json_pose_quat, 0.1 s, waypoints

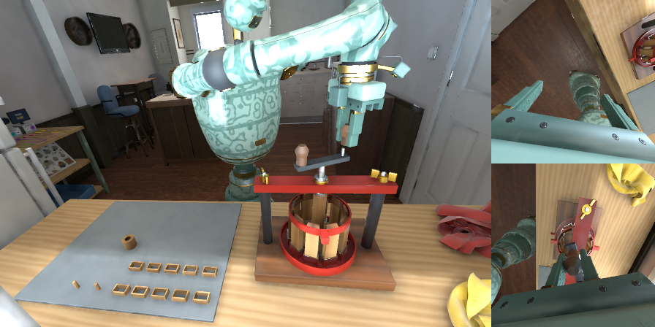R 599 -116 346, -1 0 -100, 93 -37 -1, 26. L 399 256 427, 0 0 -100, 0 -100 0, 110. Base. Camera 840 -555 543, -73 49 -47, 59 80 -9
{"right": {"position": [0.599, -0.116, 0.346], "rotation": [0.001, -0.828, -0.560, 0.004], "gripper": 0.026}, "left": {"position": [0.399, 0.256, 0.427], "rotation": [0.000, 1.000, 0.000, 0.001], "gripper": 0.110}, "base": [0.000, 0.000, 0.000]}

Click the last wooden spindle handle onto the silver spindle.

{"right": {"position": [0.595, -0.116, 0.337], "rotation": [0.002, -0.829, -0.559, 0.002], "gripper": 0.001}, "left": {"position": [0.398, 0.255, 0.428], "rotation": [0.000, 1.000, 0.001, 0.000]}, "base": [0.001, 0.000, 0.000]}
